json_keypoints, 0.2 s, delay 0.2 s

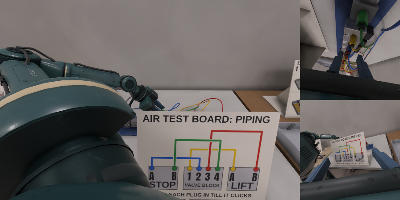R 352 -298 336, 20 98 -10, 96 -21 -16, 110. L 372 401 111, 58 -37 -72, 55 83 2, 36. Base. Head 55 40. Camera 77 70 543, 43 63 -64, 82 -57 0
{"right": {"points": [328.4, -415.0, 348.5, 289.3, -284.3, 346.6, 414.6, -311.7, 325.5]}, "left": {"points": [301.8, 445.8, 198.1, 387.2, 424.7, 111.7, 356.2, 378.0, 110.7]}, "base": [0.0, 0.0, 0.000], "head": [0.968, 0.697]}

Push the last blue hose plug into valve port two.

{"right": {"points": [328.7, -415.1, 347.6, 289.5, -284.3, 345.8, 414.8, -311.8, 324.5]}, "left": {"points": [332.6, 466.5, 282.5, 412.7, 447.8, 183.1, 339.7, 387.8, 180.5]}, "base": [0.1, 0.0, 0.000], "head": [0.966, 0.697]}
